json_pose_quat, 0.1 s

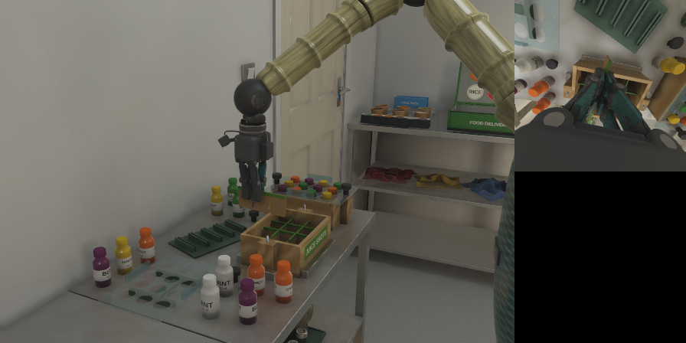R 717 -229 984, 1 0 -100, -23 -97 -1, 2. Base. Camera 316 844 1399, 33 -90 -30, -94 -34 -1
{"arm": {"position": [0.717, -0.229, 0.984], "rotation": [0.003, -0.993, 0.114, -0.005], "gripper": 0.002}, "base": [0.000, 0.000, 0.000]}

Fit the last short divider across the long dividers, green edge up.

{"arm": {"position": [0.677, -0.215, 0.973], "rotation": [0.003, -0.996, 0.084, 0.000], "gripper": 0.000}}
